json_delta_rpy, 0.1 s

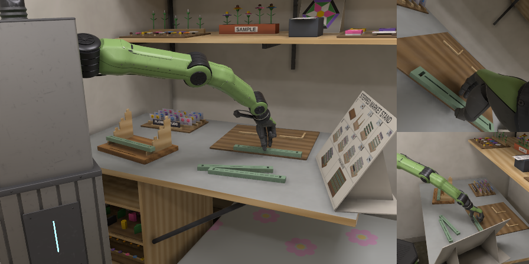R 81 -833 39, -11 -9 -99, 62 -78 0, 31, tips 15 24 124, 23 70 125, 7 70 126, -10 40 66. Base. Camera -1094 55 559, 85 -43 -30, -46 -89 -3

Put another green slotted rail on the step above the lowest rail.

{"arm": {"position": {"x": 0.0, "y": -0.5, "z": -2.4}}}
